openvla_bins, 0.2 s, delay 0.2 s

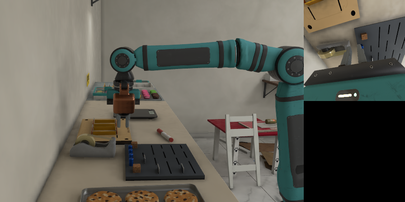R -101 79 1074, -3 98 21, 99 1 12, 18. Base. Camera 404, 3 -98 -20

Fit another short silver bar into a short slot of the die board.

148 142 102 128 129 128 41 128 128 128
